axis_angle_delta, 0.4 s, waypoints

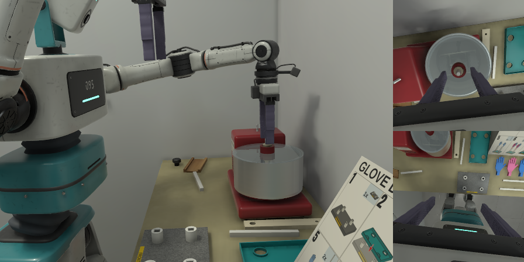R 300 56 1285, 0 0 -100, 0 -100 0, 128. L 586 258 1023, 0 0 -100, 10 -99 0, 66. Base. Camera 476 -790 1281, -10 97 -22, 99 9 -5

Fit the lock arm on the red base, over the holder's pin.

right position: 0.0 0.0 0.0
left position: -1.0 -0.1 7.1; rotation: 0.82 0.52 -0.23 0.1
base: 0.0 0.0 0.0
